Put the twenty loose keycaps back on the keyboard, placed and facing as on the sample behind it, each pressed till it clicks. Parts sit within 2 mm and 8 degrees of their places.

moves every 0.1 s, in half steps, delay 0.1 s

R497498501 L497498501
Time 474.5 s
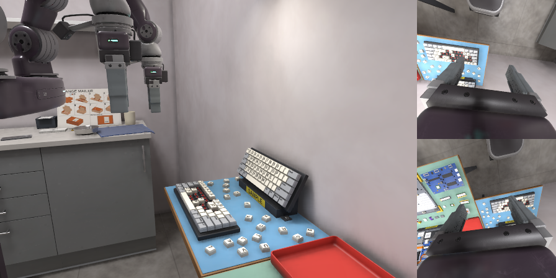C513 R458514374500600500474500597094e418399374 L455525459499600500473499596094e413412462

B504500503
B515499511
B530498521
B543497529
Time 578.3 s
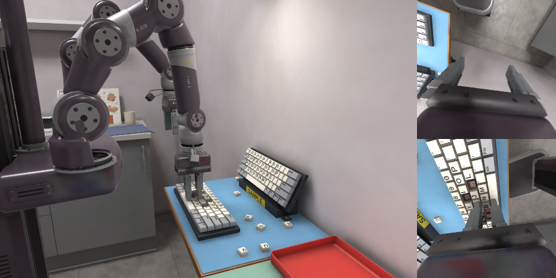C513 R489585424500600500405500470022e472460415 L462552506499600500457500590094e416448485

R500488500500500500486
hold
hold
hold
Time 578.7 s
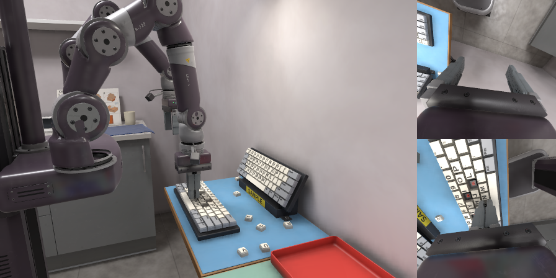C513 R489584424500600500405500470006e472459414 L462552506499600500457500590094e416448485

R498500499
R498508499
R499516497
R499518497
R498520499
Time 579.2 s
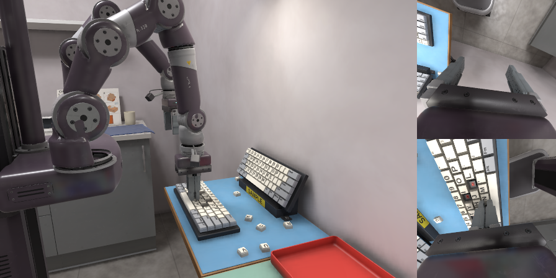C513 R489586424500600500405500470005e473460415 L462552506499600500457500590094e416448485

hold
hold
hold
hold
R499502497
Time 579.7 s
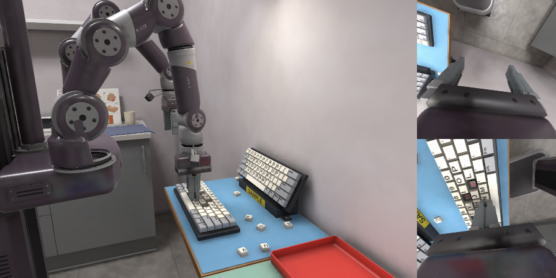C513 R489586424500600500405500470006e473461415 L462552506499600500457500590094e416448486

R500484496500502500500
R514476491500508500500
R530478484500518500518
R560488472500534500500
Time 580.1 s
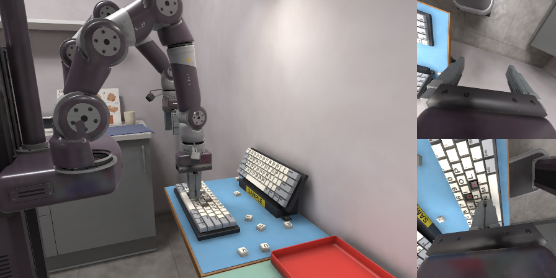C513 R490583423500600500404500472006e472459413 L463552506499600500457500590094e416448486

R587496459500548500500
R598502453500554500500
R598510453499554497500
R598522455499552497500
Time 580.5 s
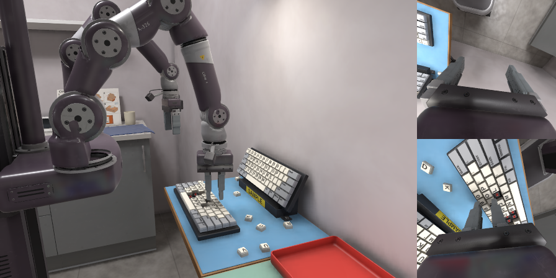C513 R506582415499600501400499503024e479461406 L463552506499600500457500590094e415448486

R590532458499548497500
R564524469499536497500
R535510482499520497500
R514500493
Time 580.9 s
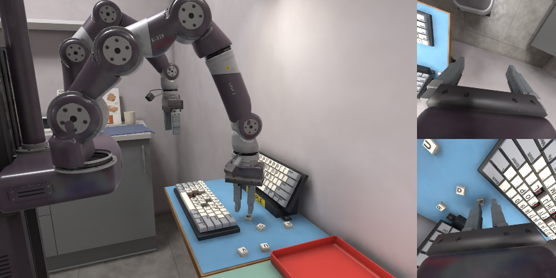C513 R524588407499600501407499536024e489469401 L463552506499600500457500590094e415448485

R501498498498502499500
hold
R500500500
hold
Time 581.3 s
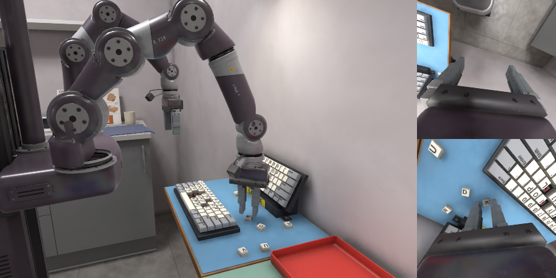C513 R526588406500600500408500539024e490470400 L462552506499600500457500590094e415448485

R500508500
R497514501501502498500
R497516501
R498514499
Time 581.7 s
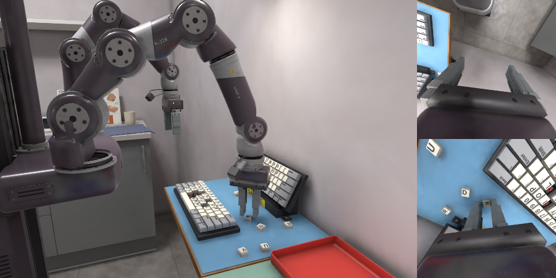C513 R526590406500600500408500540024e491471400 L463552506499600500457500590094e415448485

R498508499
R498502499500500500490
hold
hold
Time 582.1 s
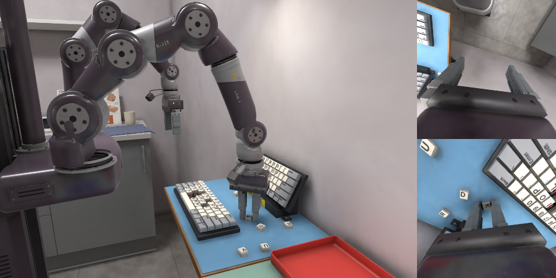C513 R526592406500600500408500540019e492473401 L463552506499600500457500590094e415448485

hold
R497496501
R497484501500500500496
R496470500500502500500
R491460501500516500500
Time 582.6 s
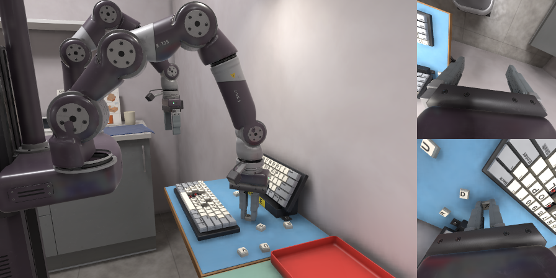C513 R526591406500600500408500540017e492472401 L463552506499600500457500590094e415448485

R482458502500534500500
R469460507500564500500
R459466512500592500500
R454478512502606501500
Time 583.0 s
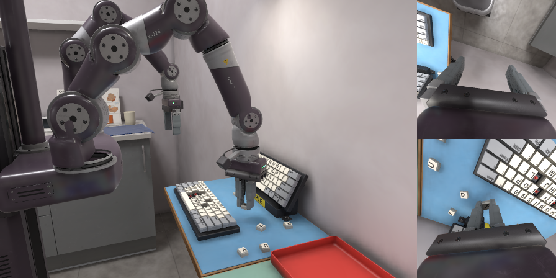C513 R523583406501600500422501562017e486465400 L462552506499600500457500590094e415448485

R453492511501608503500
R453498511501610503500
R454500512500610500500
R454500512500608500500
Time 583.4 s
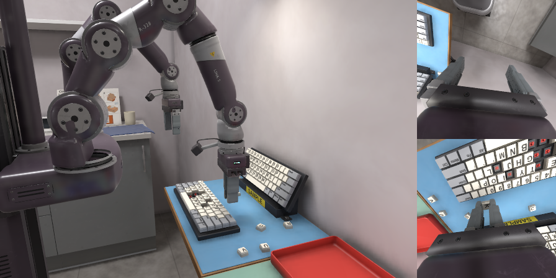C513 R513580409500600500489500599017e480461402 L462552506499600500457500590094e416448485

R453498511500608500500
R451498511500610500500
R455498510502606501500
R462504509502590501500
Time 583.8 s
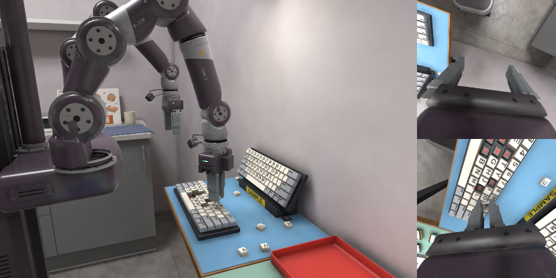C513 R504580412500600499564500577017e476458404 L462552506499600500457500590094e416448485

R470508505500570500500
R481510505500544500500
R488514502500524500500
R494516500
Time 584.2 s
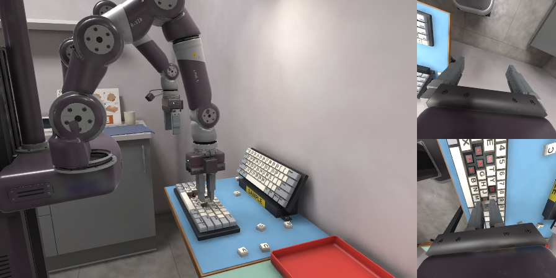C513 R497582414500600500594500535017e474458406 L463552506499600500457500590094e416448486

R498514499
R498510499
R498506499
hold
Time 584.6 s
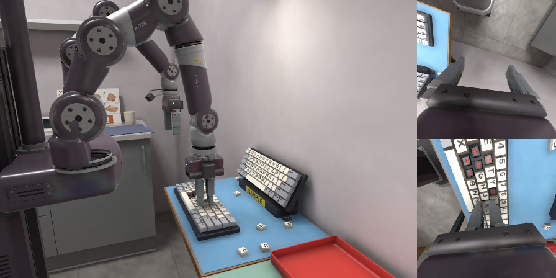C513 R497585414500600500595500531017e476461407 L462552506499600500457500590094e416448485

hold
hold
R500498500500500500510
R500500500500500500505
R498500499
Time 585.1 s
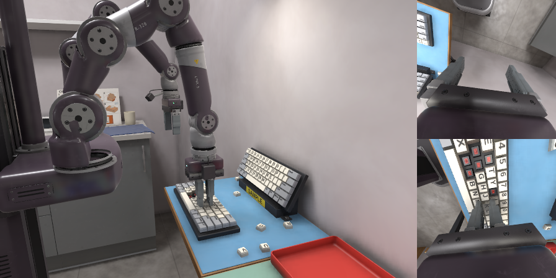C513 R497585414500600500595500531019e477461407 L462552506499600500457500590094e416448485

hold
hold
hold
R498492499
R498488499500500500486
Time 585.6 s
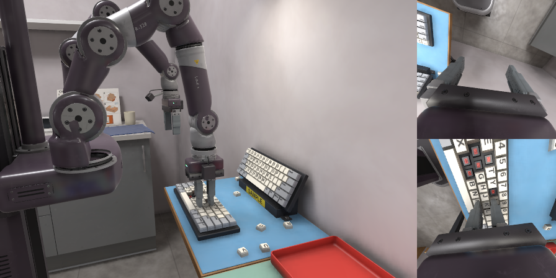C513 R497585414500600500595500531022e477461407 L462552506499600500457500590094e416448485

hold
hold
hold
hold
R498506499
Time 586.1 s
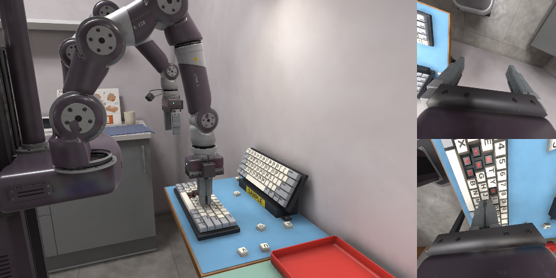C513 R497584414500600500595500531006e476460407 L462552506499600500457500590094e416448485

R498516499
R500520500
R500520500
R498520499
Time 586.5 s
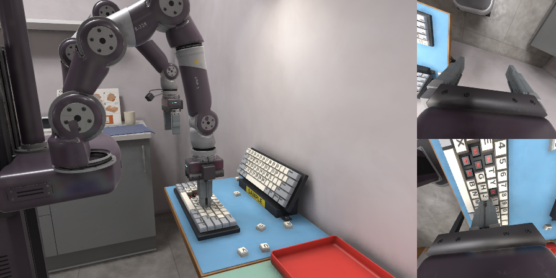C513 R497586414500600500595500531006e477461407 L462552506499600500457500590094e416448486

hold
hold
hold
R498500499
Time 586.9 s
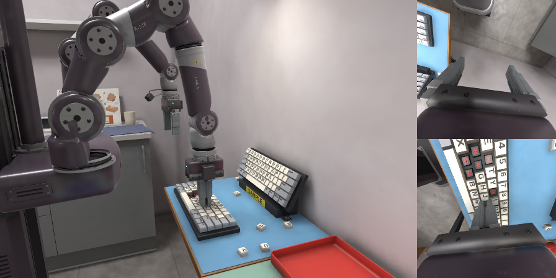C513 R497586414500600500595500531006e477461407 L462552506499600500457500590094e416448486

R501484498
R510476487500502500500
R520478471501504498518
R540486449500504500500
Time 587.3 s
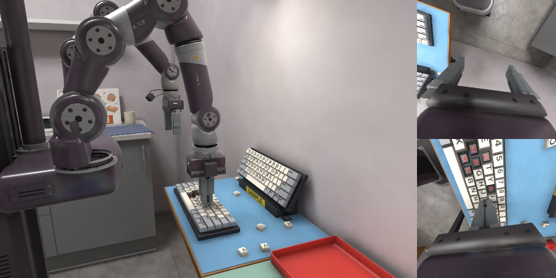C513 R499583412500600500595500530011e475460406 L463552506499600500457500590094e416448486

R560494429500506500500
R569500418500508500500
R570500416500508500500
R567502417498506499500
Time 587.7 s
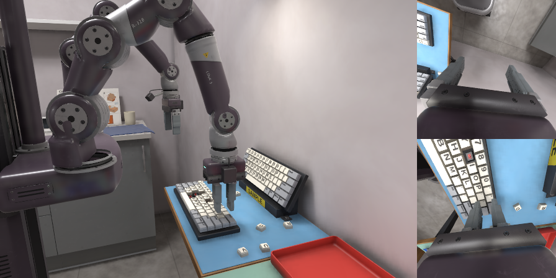C513 R511582397500600501597500525024e480461396 L463552506499600500457500590094e416448486

R567510417498506499500
R567524419498506499500
R562532426498506499500
R544524449
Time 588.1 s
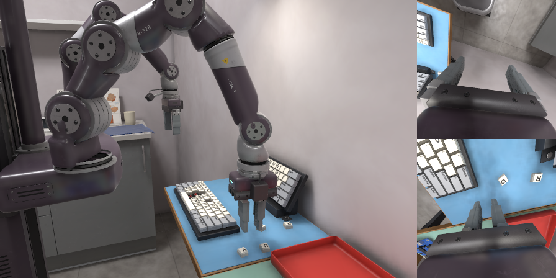C513 R525586380499600501598501521024e488467385 L462552506499600500457500590094e415448485

R524510471497502497500
R507500488
hold
hold
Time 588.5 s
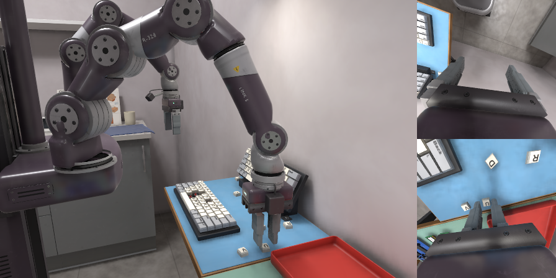C513 R529588374500600500598500520024e492472380 L463552506499600500457500590094e415448485

hold
R499506502
R497514501500502500500
R497516501
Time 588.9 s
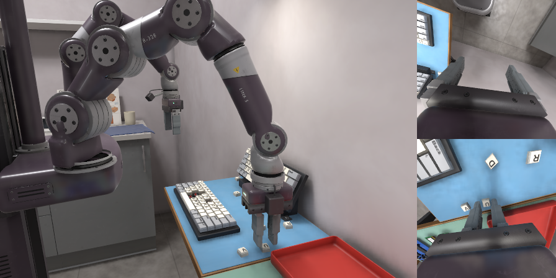C513 R530589374500600500598500519024e492472380 L463552506499600500457500590094e415448485

R497514501
hold
R498502499500500500490
hold
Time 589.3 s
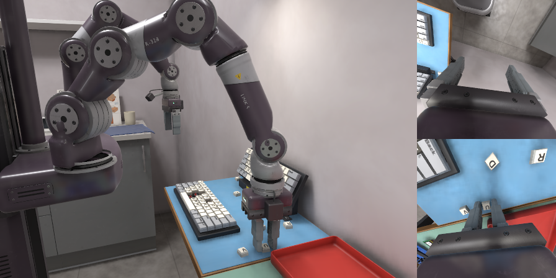C513 R529592374500600500598500519022e493474380 L463552506499600500457500590094e415448485

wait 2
R498496499500500500496
R498484499
R497470503501496498500
R486460518500482500500
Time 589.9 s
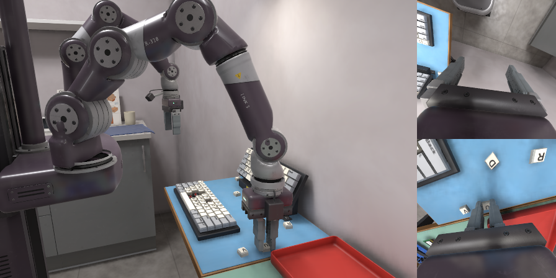C513 R529591374500600500598500519017e493474380 L463552506499600500457500590094e416448485

R473458536500462500500
R454458568500432500500
R435464593500404500500
R428478607501390503500
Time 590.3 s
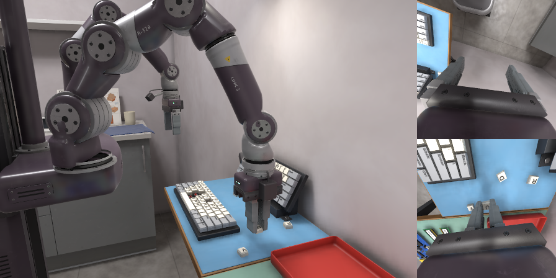C513 R525582382501600500589499545017e487466385 L463552506499600500457499590094e416448485

R425492608501388503500e474476565 Le500502500
R427500609501388503500
R428502605502390501500
R437504589502406501500
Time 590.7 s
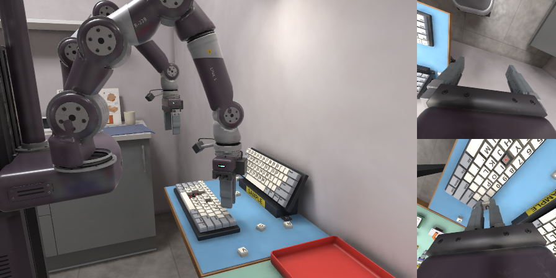C513 R510580405501600499529501596017e479459400 L462552506499600500457500590094e415448485

R451506569501428503500
R470512544501454503500
R482516523502474501500
R493516508502488501500
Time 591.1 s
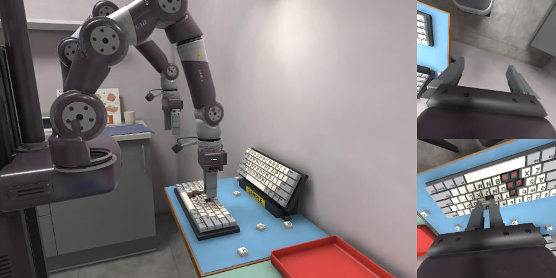C513 R500581420500600499475501597017e475459410 L462552506499600500457500590094e415448485

R497514501
R498512499
R498508499
hold
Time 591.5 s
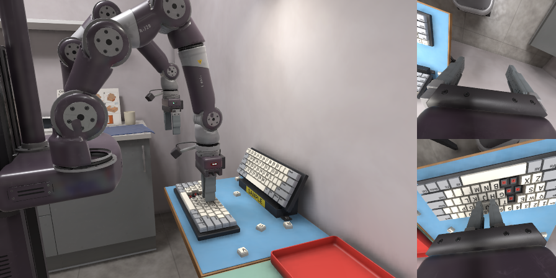C513 R499585421500600500470500595017e477462412 L462552506499600500457500590094e415448485

hold
hold
R500498500500500500510
R500498500500500500505
hold
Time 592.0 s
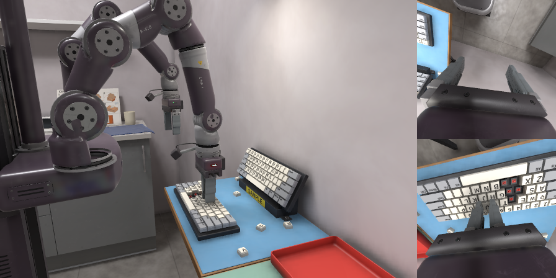C513 R500585421500600500470500595025e477462412 L462552506499600500457500590094e415448485

hold
hold
hold
R498494499
R498490499500500500486
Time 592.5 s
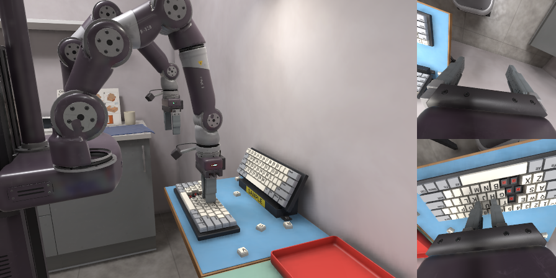C513 R500585421500600500470500595022e477462412 L462552506499600500457500590094e415448485

R498490499
hold
hold
R498502499
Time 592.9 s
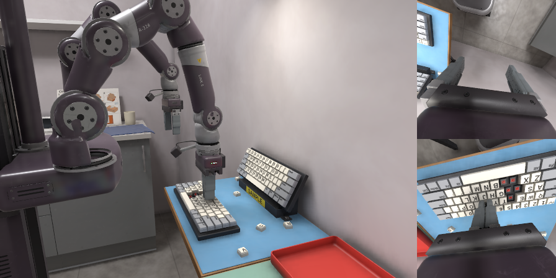C513 R500584421500600500470500595006e476461411 L462552506499600500457500590094e415448485

R498508499
R498516499
R498518499
R498520499
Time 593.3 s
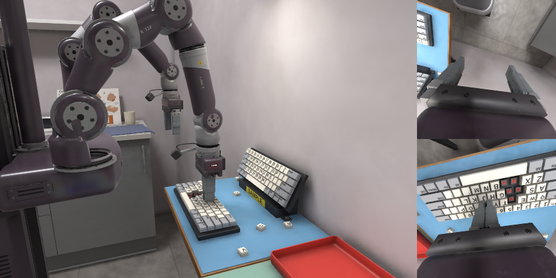C513 R500586421500600500470500595006e477462412 L462552506499600500457500590094e415448485

R498520499
R498522499500500500500
hold
hold
R498502499
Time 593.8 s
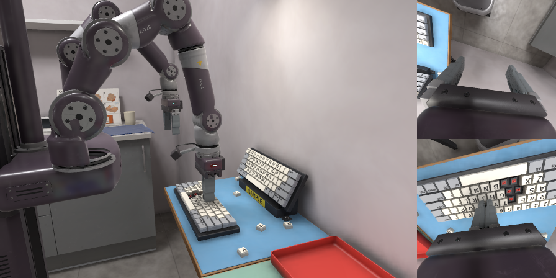C513 R500586421500600500470500595005e478462412 L462552506499600500457500590094e416448486

R501484496500502500500
R511476487500514500500
R527476476500530500518
R552486456500554500500
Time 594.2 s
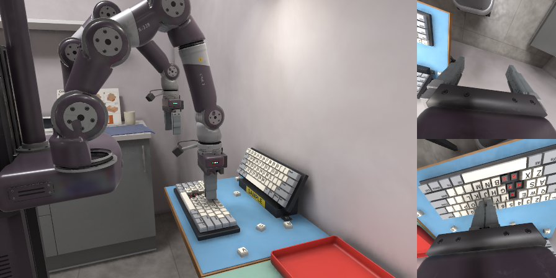C513 R501583420500600500476500597006e476461410 L463552506499600500457500590094e415448485

R574496439500576500500
R586504429500588500500
R586510429498588499500
R584522430498586499500
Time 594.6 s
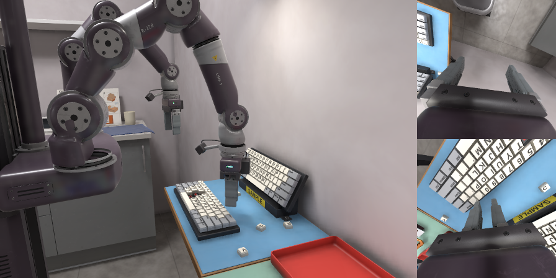C513 R517582407499600501531500595024e483463402 L463552506499600500457500590094e415448485

R575532435499578497500
R553526454499556497500
R530510473499532497500
R513500490499514497500
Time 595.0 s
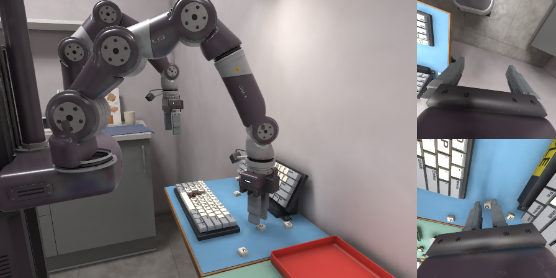C513 R531588395499600501572500570024e492471393 L463552506499600500457500590094e415448485

hold
R497498501498500499500
hold
hold
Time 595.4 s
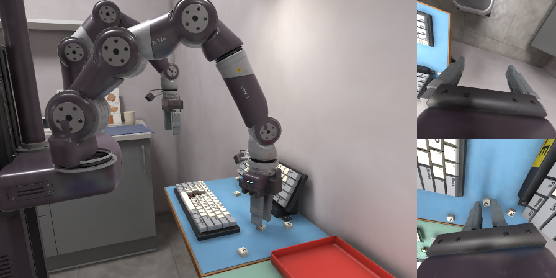C513 R531588394500600500574500567024e493472393 L462552506499600500457500590094e415448485

R500508500
R497516501
R497516501
R500512500
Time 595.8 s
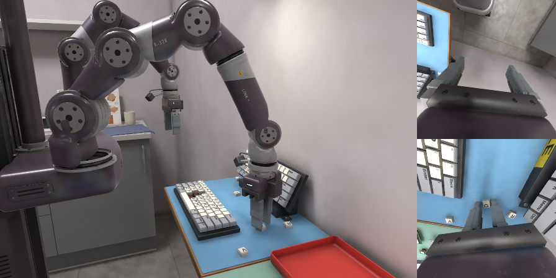C513 R531590394500600500574500567024e494473393 L463552506499600500457500590094e415448485

R500506500
R498502499500500500490
hold
hold
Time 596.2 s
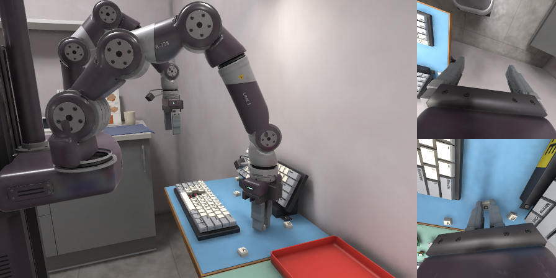C513 R532592394500600500574500567017e495475393 L463552506499600500457500590094e415448485

hold
R497496501501500498496
R497484501
R496470500500498500500
R488460508500484500500
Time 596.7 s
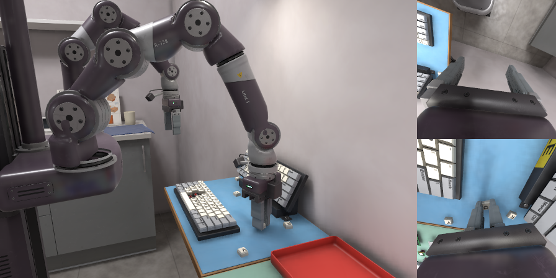C513 R532590394500600500574499567017e494474393 L463552506499600500457500590094e415448485

R480456518500466500500
R463460535499436502500
R449466548499410502500
R442480554500398500500
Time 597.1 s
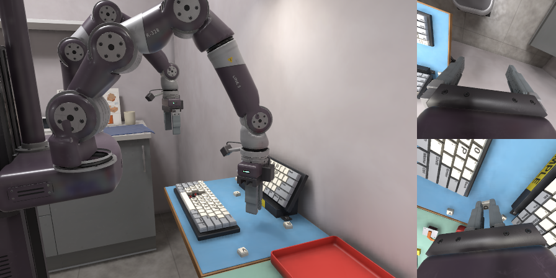C513 R526582400500600500547500589017e488467395 L463552506499600500457500590094e415448485

R440492554500398500500
R440498554501398503500
R441500556501396503500
R442500554500396500500
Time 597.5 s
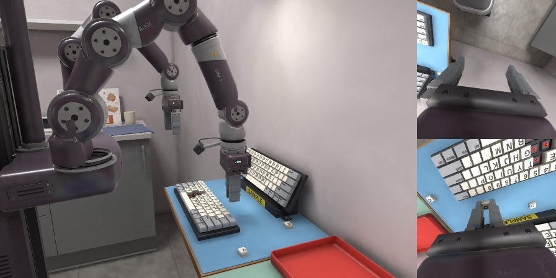C513 R514580412500600500473500596017e481462402 L462552506499600500457500590094e415448485

R442500554500396500500
R441500556501394503500
R440500554501396503500
R442498554502396501500
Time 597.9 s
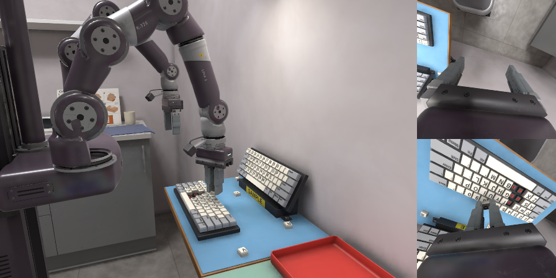C513 R503580424500600499413500550017e475460410 L462552506499600500457500590094e415448485

R443500553502400501500
R452504545502414501500
R463508535500434500500
R476512523500458500500
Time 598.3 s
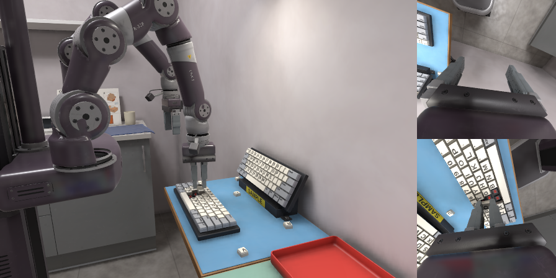C513 R492581434501600500401500485017e469459417 L462552506499600500457500590094e415448485

R487514512502476501500
R494516504502490501500
R496514500
R496510499
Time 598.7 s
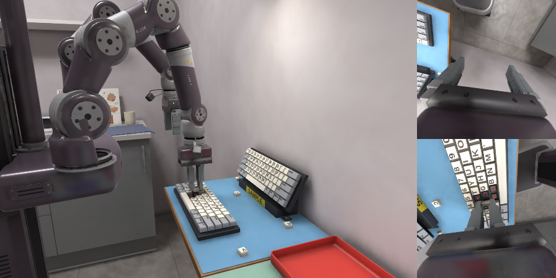C513 R490584437500600500405500469017e469461421 L462552506499600500457500590094e415448485

R498506499
hold
R501500498
hold
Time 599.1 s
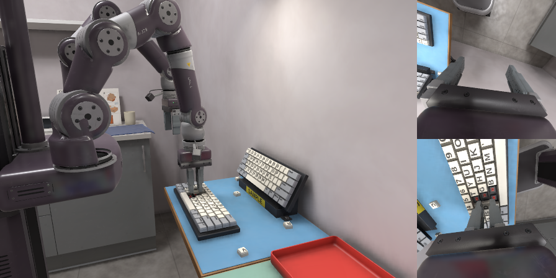C513 R489585437500600500405500470017e470462422 L462552506499600500457500590094e415448485

hold
R498498499500500500510
R498498499500500500505
hold
